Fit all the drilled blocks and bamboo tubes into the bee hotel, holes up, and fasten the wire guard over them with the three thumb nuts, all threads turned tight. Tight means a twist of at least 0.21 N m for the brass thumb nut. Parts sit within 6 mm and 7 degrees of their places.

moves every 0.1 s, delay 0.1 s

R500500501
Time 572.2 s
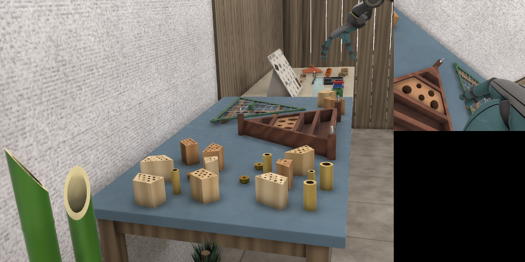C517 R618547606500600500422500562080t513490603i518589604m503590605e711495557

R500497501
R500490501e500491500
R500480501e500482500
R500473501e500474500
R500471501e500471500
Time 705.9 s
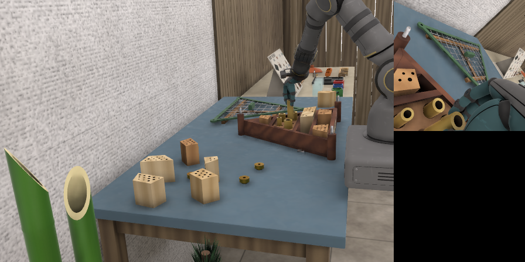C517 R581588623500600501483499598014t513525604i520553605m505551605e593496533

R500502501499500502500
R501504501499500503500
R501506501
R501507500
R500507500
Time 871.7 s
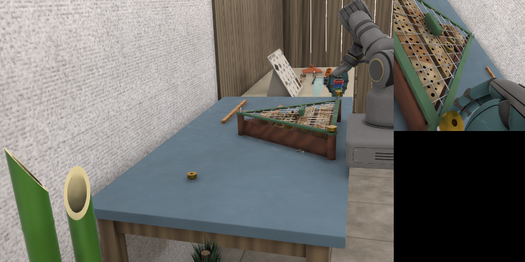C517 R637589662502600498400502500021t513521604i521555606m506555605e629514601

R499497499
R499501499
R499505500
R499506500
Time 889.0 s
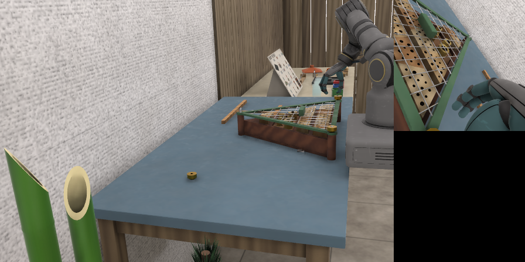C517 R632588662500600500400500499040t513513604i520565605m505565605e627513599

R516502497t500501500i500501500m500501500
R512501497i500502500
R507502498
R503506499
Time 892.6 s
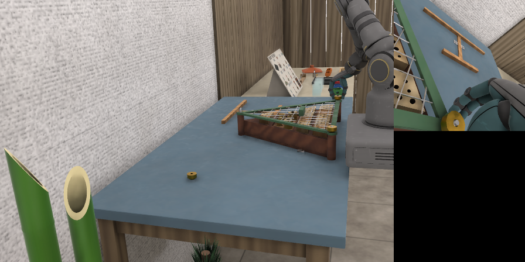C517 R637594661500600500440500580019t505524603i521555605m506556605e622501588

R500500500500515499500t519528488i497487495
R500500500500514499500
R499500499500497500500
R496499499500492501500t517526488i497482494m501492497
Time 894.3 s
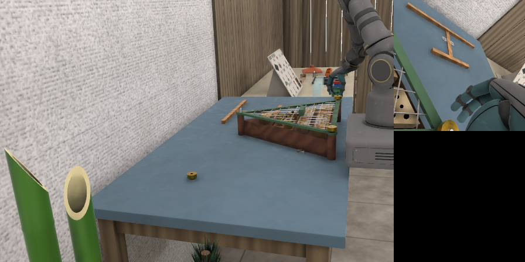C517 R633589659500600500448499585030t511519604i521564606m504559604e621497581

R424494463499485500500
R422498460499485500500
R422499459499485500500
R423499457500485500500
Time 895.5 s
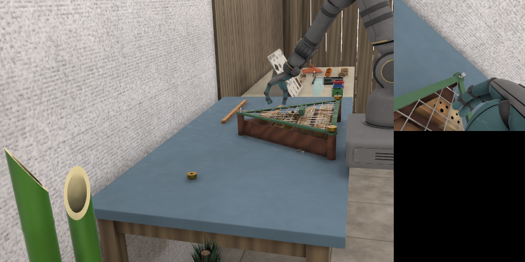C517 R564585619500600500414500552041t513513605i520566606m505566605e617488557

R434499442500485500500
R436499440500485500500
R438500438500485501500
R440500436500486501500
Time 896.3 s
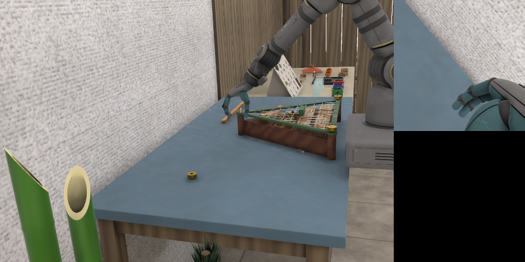C517 R525586582500600500403500523041t513513605i520566606m505566605e604493545

R447508431500486501500
R448511431499486501500
R449515431499486501500e470528477
R450521432499486500500e469533478
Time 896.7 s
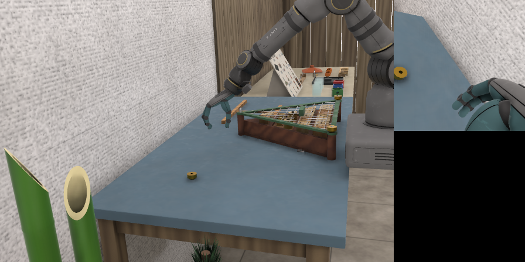C517 R511588563500600500401500510041t513513605i520566606m505566605e597498539

R454529436500487500500e468539480
R459540442500490500500e468544482
R468547454500493501500
R479547470
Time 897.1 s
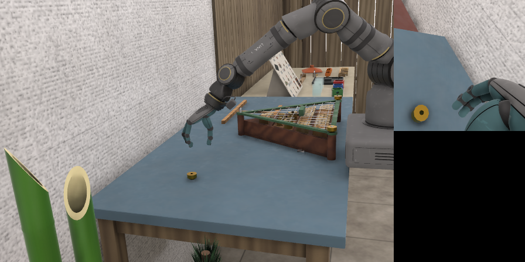C517 R496596543500600500400500496041t513513605i520566606m505566605e588509532

R489539485
R495525495
hold
hold
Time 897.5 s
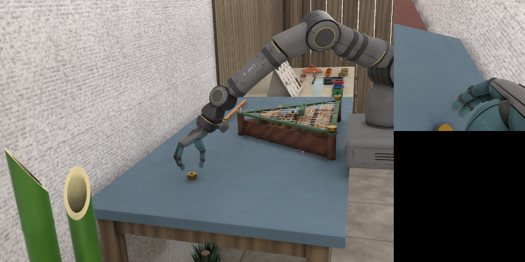C517 R490609535500600500400500493041t513513605i520566606m505566605e581519530

hold
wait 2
R501499501
R501500503
R500502508500501499500
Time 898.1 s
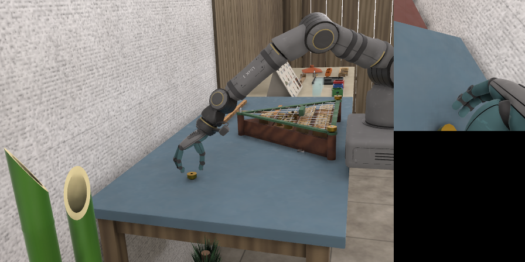C517 R490610535499600500400499493041t513513605i520566606m505566605e581520531

R500506511
R500511512500502499500
R500515509
R500517506
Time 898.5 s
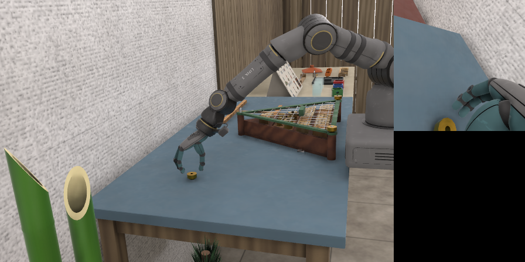C517 R490613538500600500400500495041t513513605i520566606m505566605e580521532

R500515503
hold
hold
hold
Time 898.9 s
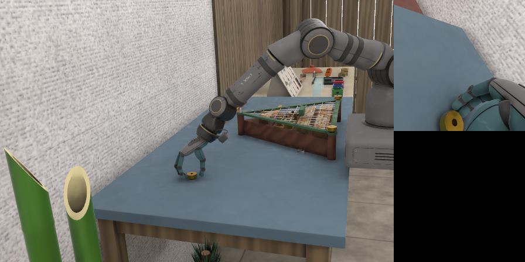C517 R490617539501600500400501495041t513513605i520566606m505566605e579523533

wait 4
R501499501
hold
hold
hold
Rt500507500i500495500m500495501
hold
Rt500507500i500494500m500495500
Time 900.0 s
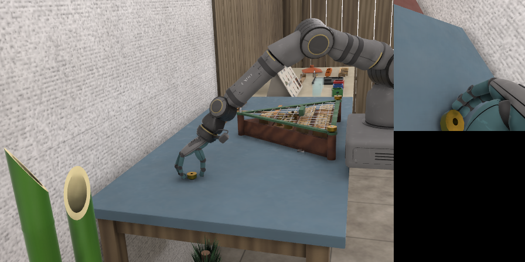C517 R490617539500600500400500495039t513514605i520566606m505565605e579523533

Rt500506500i500494500m500494500
Rt500506500i500494500m500494500
Rt500505500i500494500m500494500
Rt500504499i500498499m500498499
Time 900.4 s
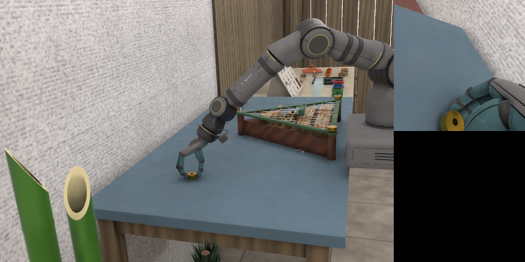C517 R490617539500600500400500495024t513521605i520558606m505558606e579523533

Rt501512496i499495498m500495497
Rt502520493i499492497m500492496
Rt502521492i499490497m499491496
R501495503t502520493m499490496
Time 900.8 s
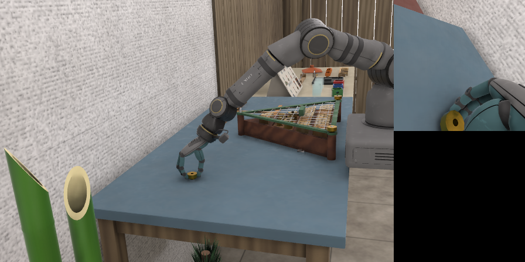C517 R490617539501600500400501495022t513522604i520558605m506557605e579523533

R503486507
R509479520500498500500i498490497
R518475539500497500500t501519494
R526475557500495500500e515466548
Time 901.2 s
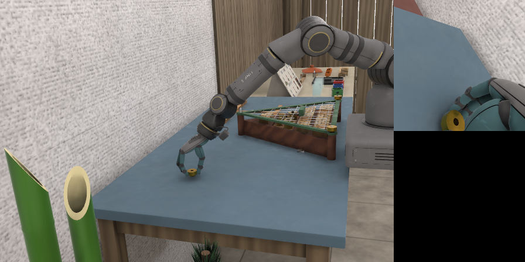C517 R491613542500600500400500494021t513523604i520557605m505557605e580519536

R532475570500495500500
R535476575500494500500
R536476577500494500500
R536477577500494500500
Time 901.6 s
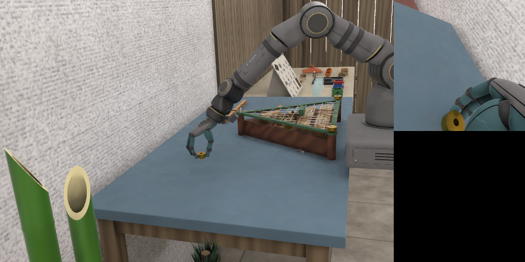C517 R499607559500600500401500490021t513523604i520557605m505557605e584511549

R536477578500494500500
R536478578499494500500
R536478578499495500500
R536478578500495500500e516497532
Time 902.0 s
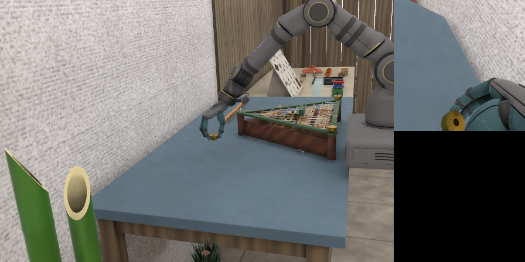C517 R510600582500600500401500483021t513523604i520557605m505557605e591506561

R536478578500495500500
R536477578500494500500
R536477578500494500500
R536478577500494500500
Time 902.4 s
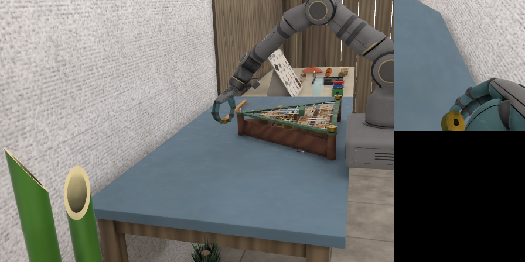C517 R521593606500600500402500478021t513523604i520557605m505557605e595505570

R536480577500495500500
R533485570500495500500
R527494557
R519501540
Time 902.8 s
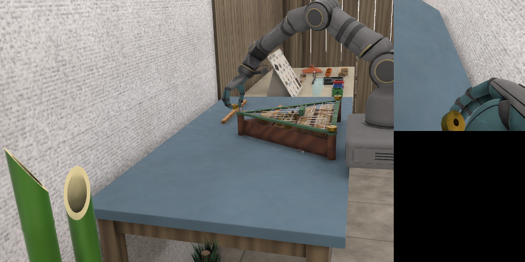C517 R532587630499600500404499472021t513523604i520557605m505557605e598510581

R511503522
R505502510
hold
hold
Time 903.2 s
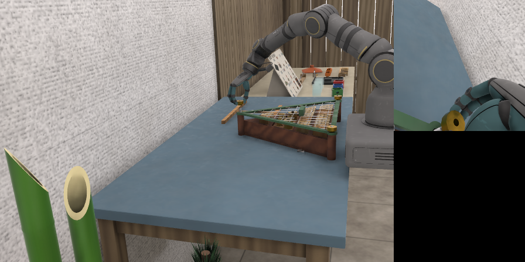C517 R537587640499600500405499470021t513523604i520557605m505557605e599515586

hold
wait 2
R500500500501500499500
R500502500
R500505500
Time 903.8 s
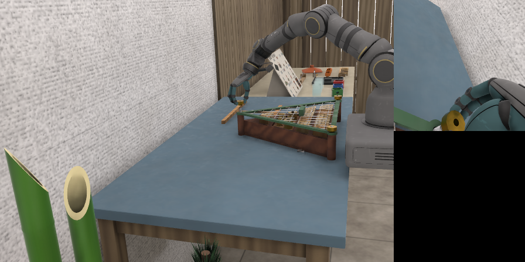C517 R537587640500600500404500470021t513523604i520557605m505557605e599515586

R500507499
R500508500
R500507500
R500507500
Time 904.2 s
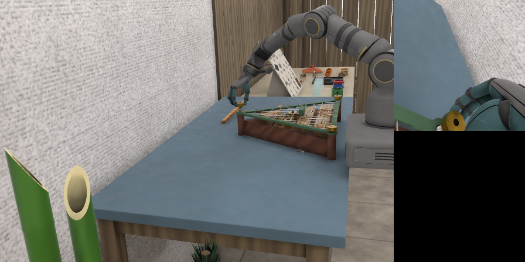C517 R537590640500600501405501470021t513523604i520557605m505557605e598516587

R500507500
R500508500
R500508500
R500507500
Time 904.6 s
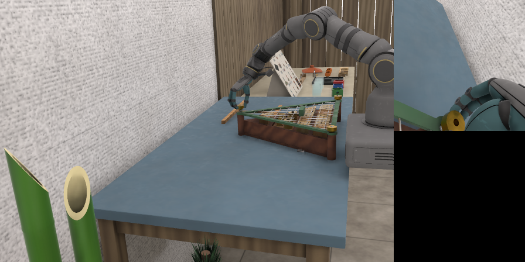C517 R537592640500600501404501470021t513523604i520557605m505557605e598517587

R500505500
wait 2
Rt500516495i499492498m500492497
Rt500506498i500497499m500497499
Rt500499500i500501500m500501500
Rt500499500i500501500m500501500
R500501500t500498500i500502500m500502500
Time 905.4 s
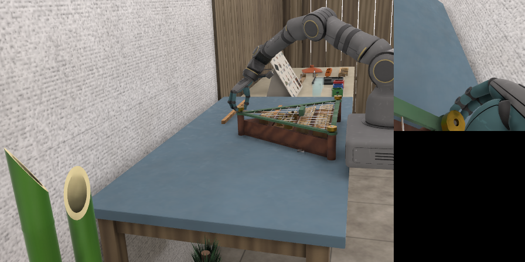C517 R537593640500600501404500470024t513521604i520558605m505558605e598518587

Rt500498500i500502500m500502500
Rt500494500i500505500m500505500
Rt500493500i500506500m500506500
Rt500495500i500504500m500504500
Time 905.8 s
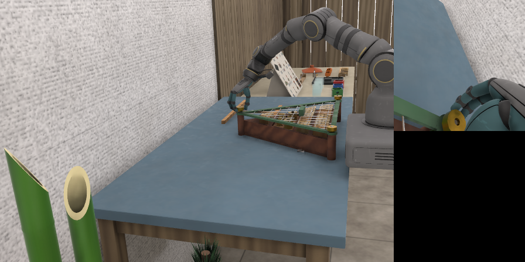C517 R537593640500600501404501470031t513518604i520562605m505562605e598518587

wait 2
R494501498
R489502496499500500500
R488502491
R491501486
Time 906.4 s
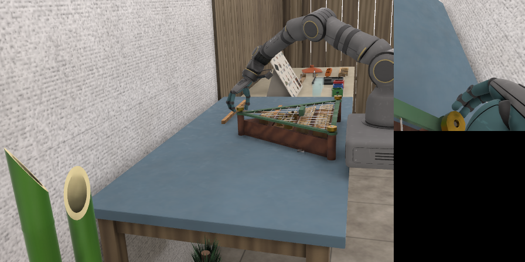C517 R536594639500600500404500470038t512514604i520565605m505565605e597518587

R491500484e500493494
R490500485t501504500
R486499489t501506500m501500500
R484500495t501509500
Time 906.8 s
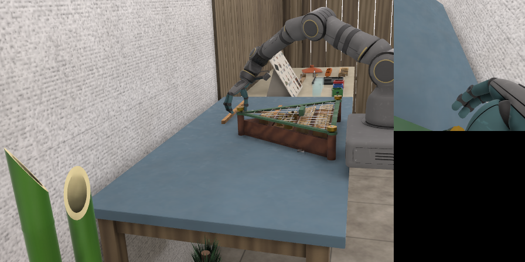C517 R533594635500600500404500471044t512508604i520565605m505565605e597517586

R483500502t499510500
R484500509t497511499
R489500516t495509499
R495500520t492506499
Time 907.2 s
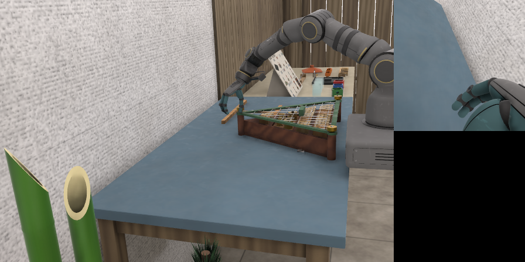C517 R528594634500600499404500471037t519515605i520565605m506565605e595520586

R502501520t491501500
R509501518t491496500
R514501513t493491501
R518501507t496489501
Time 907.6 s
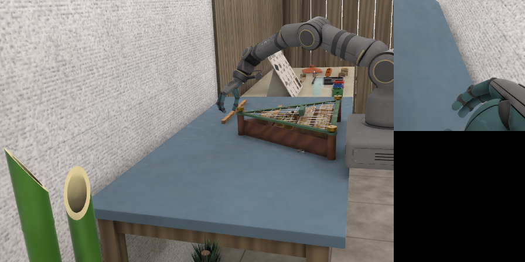C517 R527594640500600500404500470027t510525603i520565605m506565605e595525589

R518501498t499487501
R516500491t502488501
R511500486t505490501
R506500482t507494501
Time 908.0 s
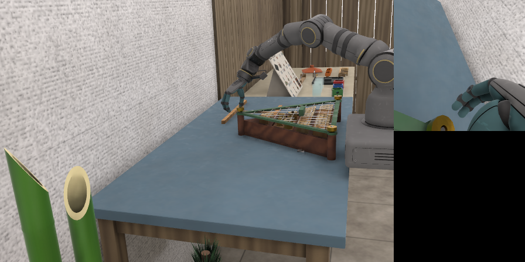C517 R532594640500600500404500470038t505514604i520565605m506565605e596522589

R499500482t509498501
R493500483t509502501
R488500488t508506500
R485499494t506509500
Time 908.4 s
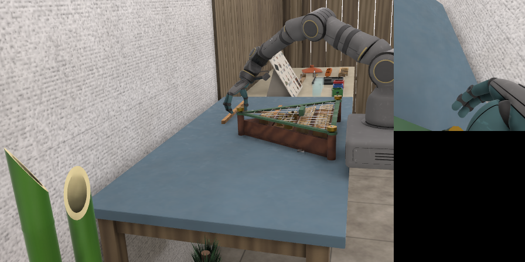C517 R533594636500600500404500470048t511504604i520565605m506565605e596517586

R484500502t503511500
R485499509t500511500
R489500515t497511500
R495500519
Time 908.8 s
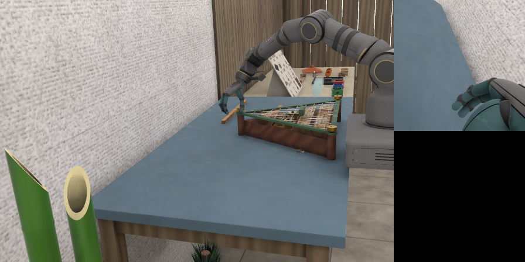C517 R528594634500600499404500470041t521511605i520565605m506565605e595520586

R502501520t493504500
R509501518t491499500
R515501513t489494500
R519502508t490489501
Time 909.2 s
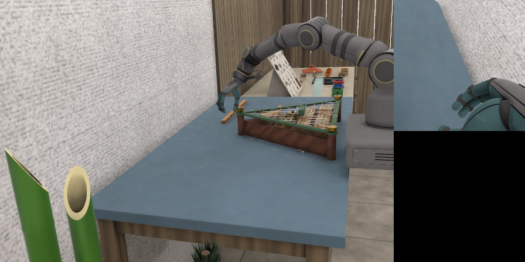C517 R527594639500600499404500471026t518526603i520565605m506565605e594525588

R520502500t493485501
R518501492t498483502
R512501486t502485501
R506500481t506490501
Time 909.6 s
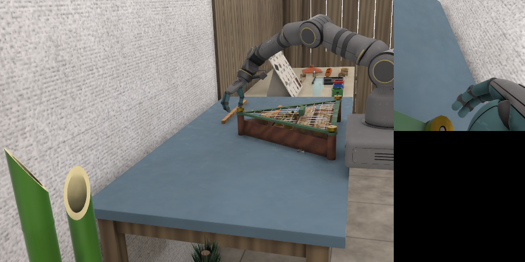C517 R532594640500600500404500470038t504514603i520565605m506565605e596521588

R499500481t508494501
R493499483t509499501
R488499489t509504501
R485499495t505507500
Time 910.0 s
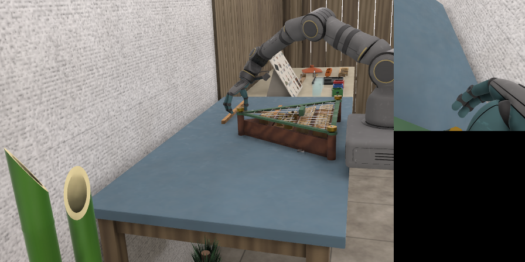C517 R533594635500600500405500470048t510504604i520565605m506565605e596517585

R484500503t503510500
R486500510t500510500
R490500516t496510500
R495500519t494508500
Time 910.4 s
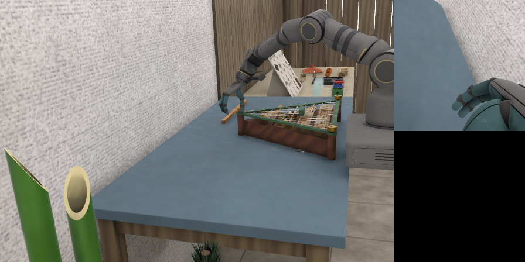C517 R528594634501600499404500471043t521509604i520565605m506565605e594520585

R502501520t490504500
R509502519
R515502514t489494500
R518502508t491489501e509493505
